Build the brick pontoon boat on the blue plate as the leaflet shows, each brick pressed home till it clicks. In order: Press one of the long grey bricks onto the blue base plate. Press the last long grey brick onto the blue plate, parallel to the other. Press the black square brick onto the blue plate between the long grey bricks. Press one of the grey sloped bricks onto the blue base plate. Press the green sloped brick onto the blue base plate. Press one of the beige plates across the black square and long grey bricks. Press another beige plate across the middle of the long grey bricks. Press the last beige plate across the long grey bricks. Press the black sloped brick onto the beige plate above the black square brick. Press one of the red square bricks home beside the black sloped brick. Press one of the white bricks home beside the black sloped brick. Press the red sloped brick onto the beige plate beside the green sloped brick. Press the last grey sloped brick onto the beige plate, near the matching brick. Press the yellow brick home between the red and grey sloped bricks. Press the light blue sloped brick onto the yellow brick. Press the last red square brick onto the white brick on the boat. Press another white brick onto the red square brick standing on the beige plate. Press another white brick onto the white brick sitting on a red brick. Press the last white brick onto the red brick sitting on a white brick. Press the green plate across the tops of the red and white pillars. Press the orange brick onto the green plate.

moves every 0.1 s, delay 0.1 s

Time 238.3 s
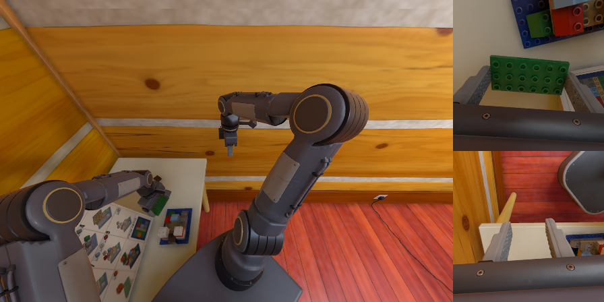C547 R504626365500600500506500400043e543538304 L420679326499600501463500407095e421564274

L523482470499538500500
L522483471499537500500
L521483470499538500500
L522485469500537500500
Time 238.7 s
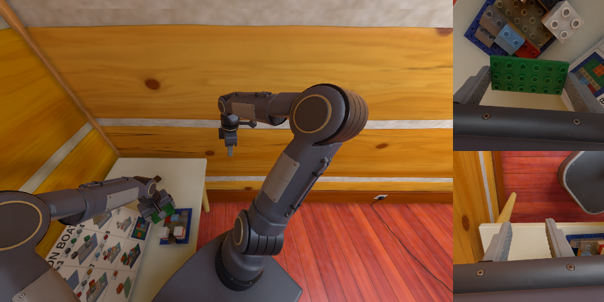C547 R504626365500600500506500400043e543538304 L431671311499600500414500449095e420553261

L522489470500534499500
L521493471499531500500
L515501478499523500500
L509507487500514500500
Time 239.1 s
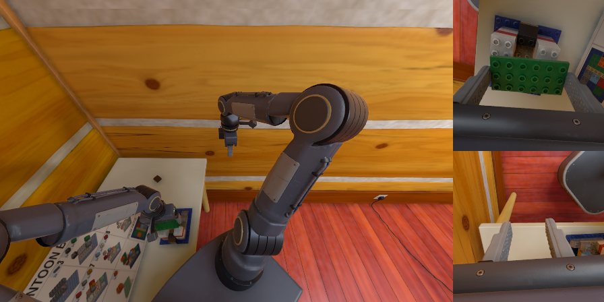C547 R504626366500600500506500400043e543538304 L439668300500600500400500492095e419548255

L505507493
hold
L500500499500500500500
hold
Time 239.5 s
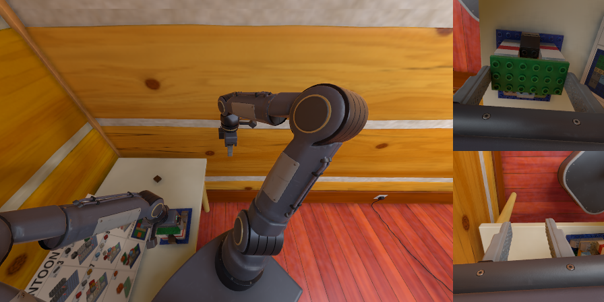C547 R504626366500600500506500400043e543538304 L441670299500600500400500497095e420549256

hold
hold
L500501499
L500504500500499499500
L500505500
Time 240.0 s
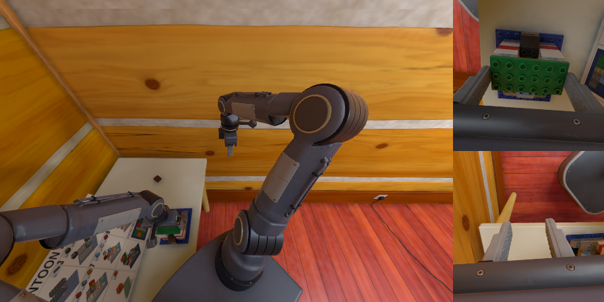C547 R504626366500600500506500400043e543538304 L441671299500600500400500497095e419549257

L500504499
L500504498
L500504498
L500506499
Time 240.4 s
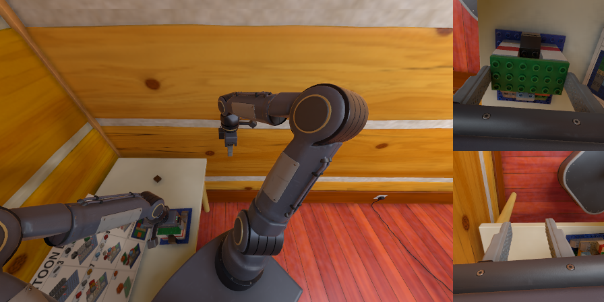C547 R504626366500600500506500400043e543538304 L441673299501600500400501497095e419550258

L500510499
L500514499501500500500
L500517499
hold
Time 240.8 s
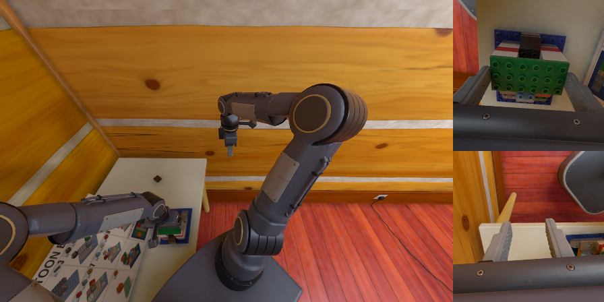C547 R504626366500600500506500400043e542538305 L440674300500600501400500497095e420551260

L500513499
L500507499
L500501499
L500499499
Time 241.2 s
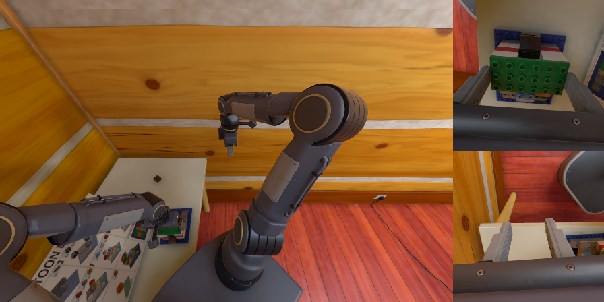C547 R504626366500600500506500400043e543538304 L441673299500600501400500497095e420551259

hold
hold
hold
L500498498500500500513
hold
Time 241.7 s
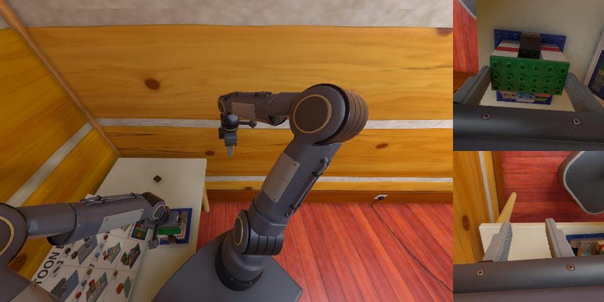C547 R504626366500600500506500400043e543538304 L441674299500600501400500497095e420551259

L500498499
hold
hold
hold
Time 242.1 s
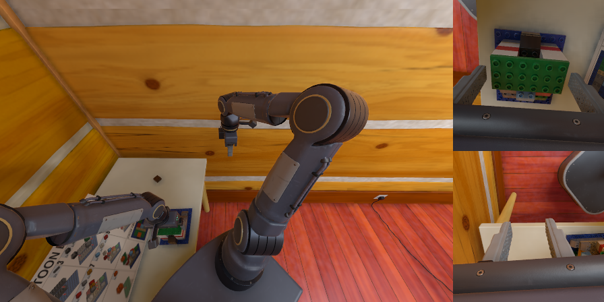C547 R504626366500600500506500400043e543538304 L441673299500600501400500497108e420550258

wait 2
L500487499500500500460
L497474501500500500460
L488471508500499500460
L478475517500498500500
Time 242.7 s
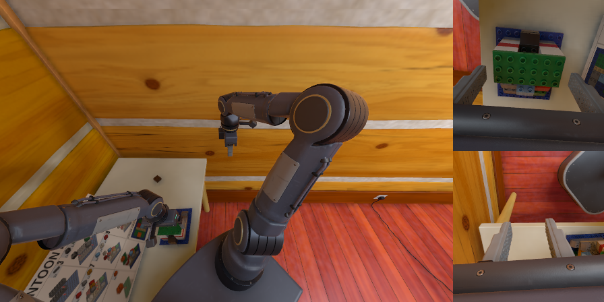C547 R504626366500600500506500400043e543538304 L440668299500600501400500497108e419548254

L466487528500497499460
L457499535500496500466e478518512
L453508538500495500500
L452512538500496500500
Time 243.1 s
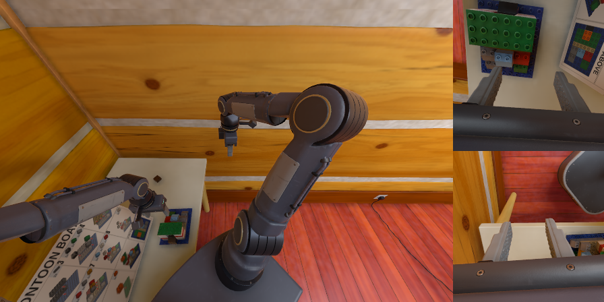C547 R504626366500600500506500400043e543538304 L426662311500600500400500492068e412551254

L453514538500496500500
L452514539501495501500
L452514539501495501500
L453514538501495501500
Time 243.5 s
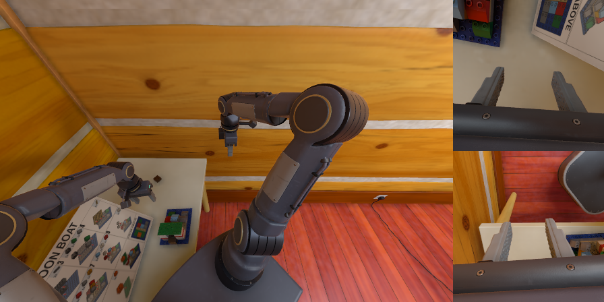C547 R504626365500600500506500400043e543538304 L403668331501600500401501485052e403568266

L452514538501495501500
L452513535501496500500
L450514526501496500500
L448514514501495501500
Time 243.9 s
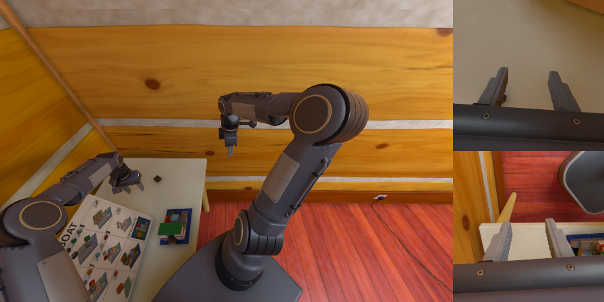C547 R504626365500600500506500400043e543538304 L385674345501600500402501479052e400584275

L449512497500495501500
L449512482500495501500
L453511469501496501500
L455509459501496501500
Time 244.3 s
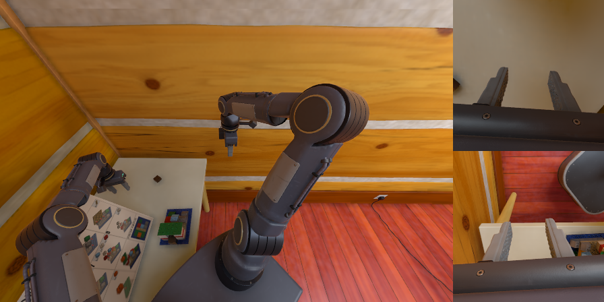C547 R504626365500600500506500400043e543538303 L360681344501600500404500471052e393600275

L456508454500495500500
L460508455500495500500
L463508459500496501500
L470506466500496500500
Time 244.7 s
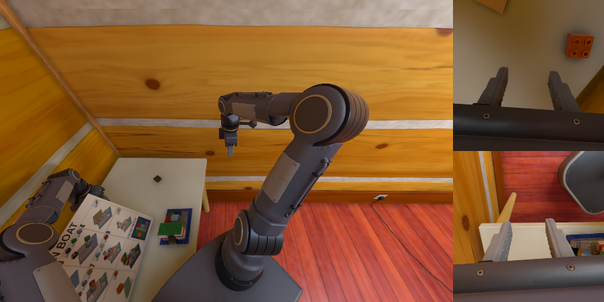C547 R504626365500600500506500400043e543538303 L343684327500600500406500465052e384598266

L477504474500497500500
L485502482
L493501491
L498500496
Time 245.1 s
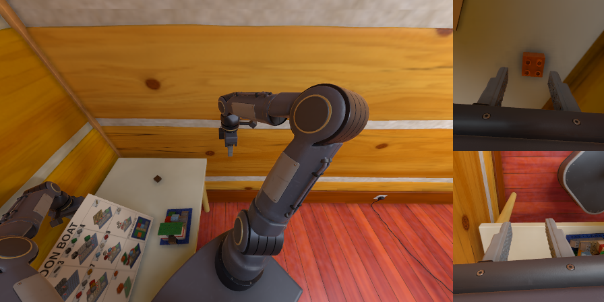C547 R504626365500600500506500400043e543538304 L333686316500600500408500461052e379599259

hold
L501499499
L501501499
L501508499
L501515499
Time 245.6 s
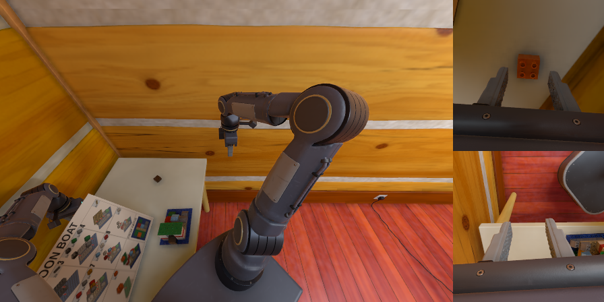C547 R504626365500600500506500400043e543538304 L332687315500600500408500461052e379600259

L500518500
L500515500
L501508500
hold
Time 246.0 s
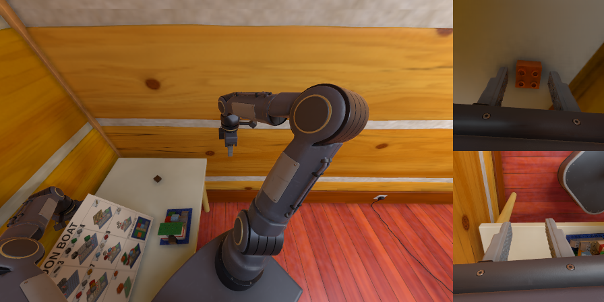C547 R504626365500600500506500400043e543538304 L332694315500600500408500461052e379604260

hold
L501499499500500500460
L500499499500500500460
L500499499500500500460
hold
L501499499500500500460
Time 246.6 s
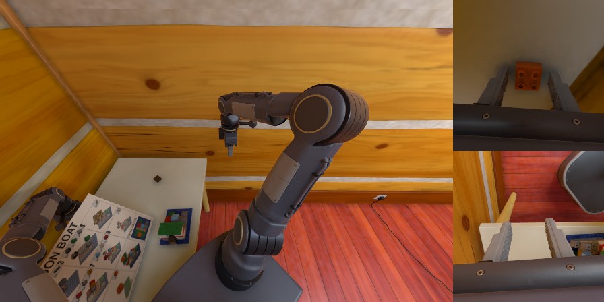C547 R504626365500600500506500400043e543538304 L332695315500600500408500461041e379605260

L501499499500500500467
hold
hold
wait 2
L502489501
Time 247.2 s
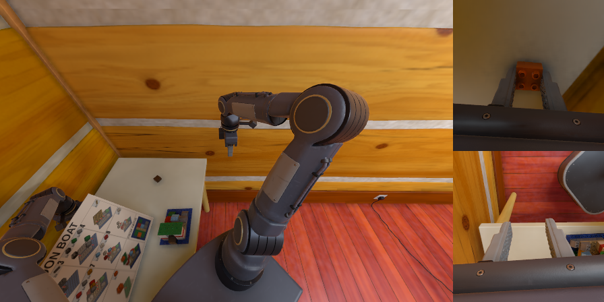C547 R504626365500600500506500400043e543538304 L332694315500600500408500461030e379604260

L506478505
L517474517501501500500e506485504
L529477528500502500500
L538481537500503500500
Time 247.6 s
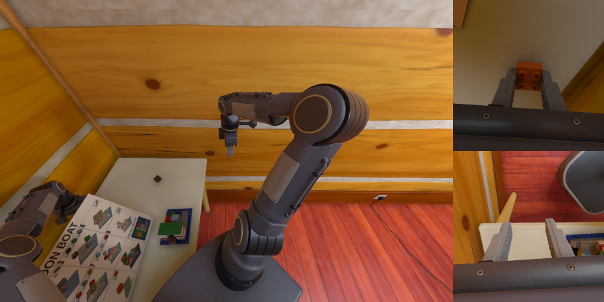C547 R504626365500600500506500400043e543538304 L337687321500600501407500462030e380600261

L542487542500504500500
L544490544500505500500
L545491543500505500500
L546490535500505500500
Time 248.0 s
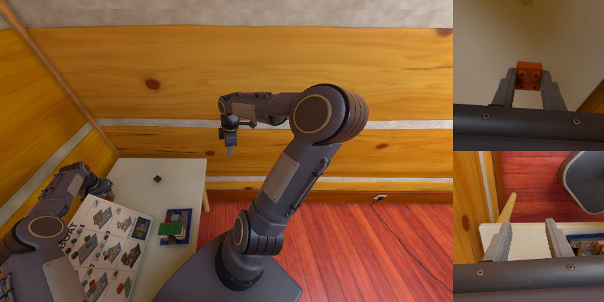C547 R504626365500600500506500400043e543538304 L355681339500600500405500468030e389598271

L548490527500504500500
L551488512501504500500
L550488497501505500500
L551486481500505499500
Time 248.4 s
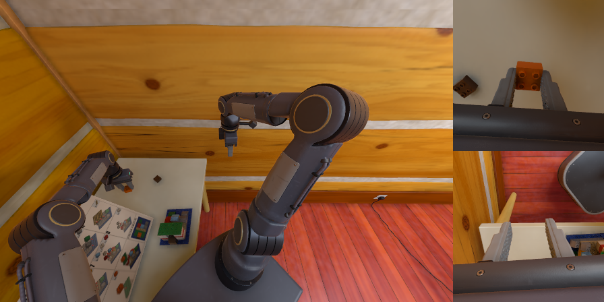C547 R504626365500600500506500400043e543538303 L376677348499600500403499474030e399594278

L550487469500505499500e505454479
L547487463500504499500e505457476
L547488460499504499500e508461477
L547488459499505500500
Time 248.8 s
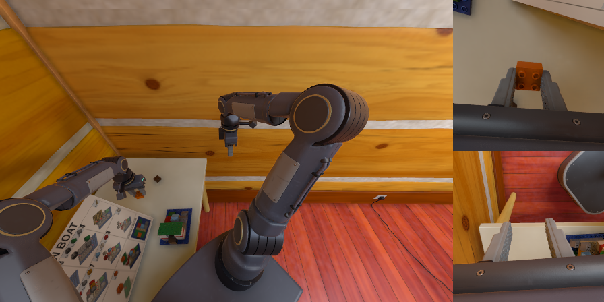C547 R504626365500600500506500400043e543538304 L398671335500600500402500481030e402573269

L547488458500505500500
L545488459500504499500
L546488458499505499500
L546489459499505500500
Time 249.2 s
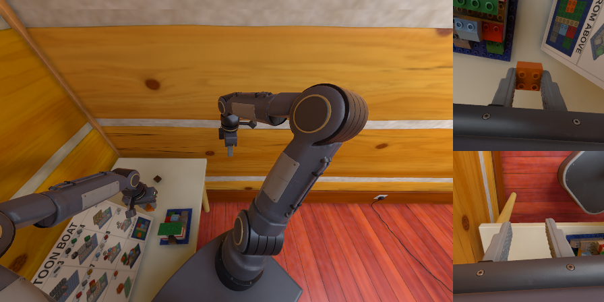C547 R504626365500600500506500400043e543538304 L420666315500600500401500489030e410555257

L546490460499505500500
L540496465499504499500
L533502470500503499500
L521508480500503500500
